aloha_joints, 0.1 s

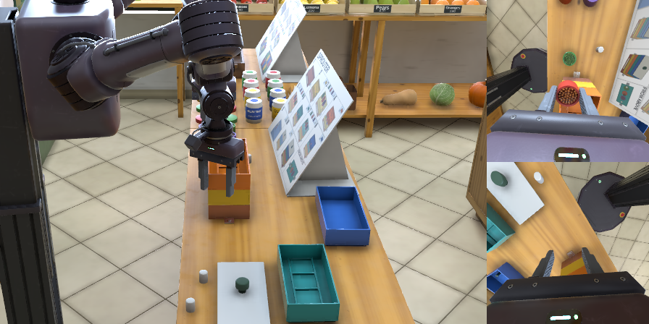R joints 123 37 -130 134 -59 7 -52, 339 -147 130, 0 0 -100, -78 62 0, 54. L joints 116 39 -116 126 -71 11 -105, 378 141 160, 0 0 -100, 99 -15 0, 42. Torso joints 770. Base. Camera 137 -1403 840, 18 87 -45, 98 -20 2
[2.033, 0.689, -2.029, 2.199, -1.242, 0.188, -1.834, 0.38, 2.152, 0.649, -2.264, 2.337, -1.033, 0.115, -0.906, 0.49, 0.770, 0.000, 0.000, 0.000]

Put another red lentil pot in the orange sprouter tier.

[2.023, 0.510, -1.959, 2.117, -1.231, 0.248, -1.722, 0.29, 2.034, 0.901, -2.252, 2.386, -1.154, -0.028, -0.927, 0.30, 0.770, 0.000, 0.000, 0.000]
